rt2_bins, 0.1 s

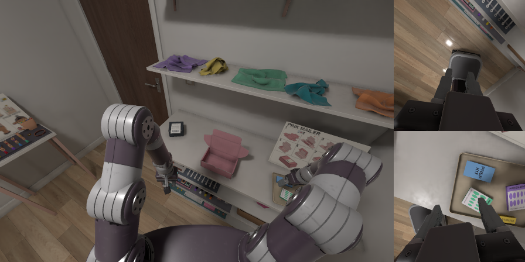R 368 -492 133, 23 2 -97, 3 -100 -2, 74. L 362 128 168, 4 0 -100, 0 -100 0, 30. Base. Camera 24 -3 866, 72 -1 -70, -1 -100 0

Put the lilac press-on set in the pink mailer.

0 125 108 123 128 128 128 54 128 128 128 128 128 128 173 128 128 128
